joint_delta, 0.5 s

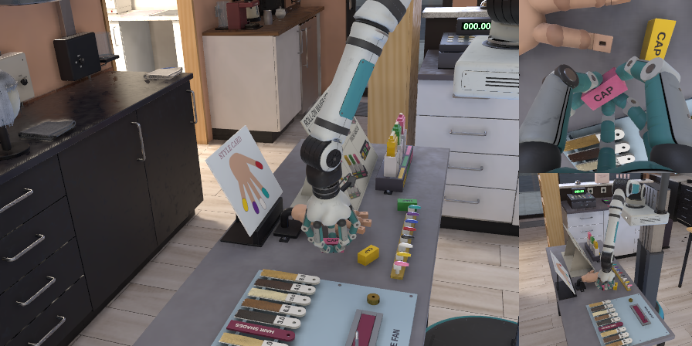R joints -56 69 83 -9 38 -49, 377 427 51, -2 -19 -98, -37 91 -17, 18, tips 0 -19 146, 30 -9 146, 6 14 145, -6 15 144, -32 -10 146. Torso joints 901. Base. Camera -14 1474 725, 44 -80 -40, -89 -45 -6

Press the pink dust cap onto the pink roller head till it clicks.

R576292815576238546485t500522486i469509483m490474482r507477485l531510483 B500500500
